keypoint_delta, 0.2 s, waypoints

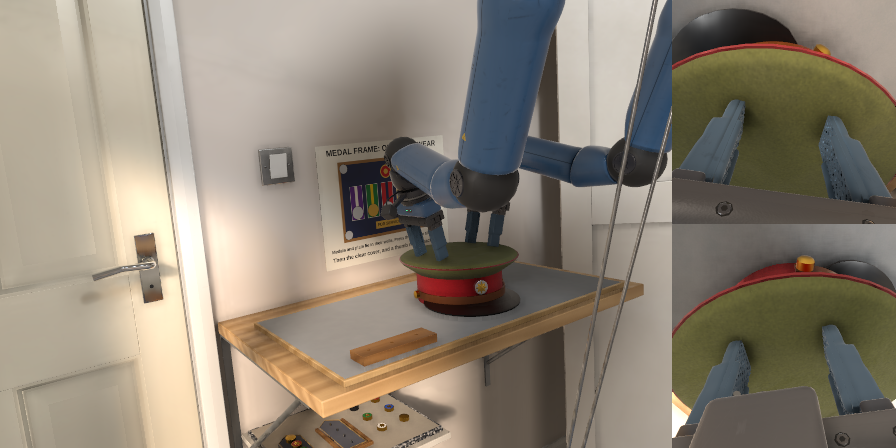R 320 251 1216, -22 97 -13, 51 0 -86, 60. L 185 251 1135, 22 97 13, -51 0 86, 60. Base. Camera 383, -1 15 99, 100 9 0

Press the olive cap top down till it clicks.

R500506500496501502501500495 L500507500500500500500499500 B500500500
